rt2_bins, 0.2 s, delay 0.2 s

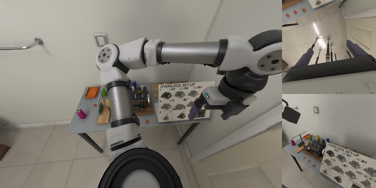R 429 -240 412, 0 0 -100, 0 -100 0, 110. Base. Camera 250 -1 715, 69 -1 -72, -1 -100 0

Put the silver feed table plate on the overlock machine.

0 128 128 128 128 128 128 0 169 106 128
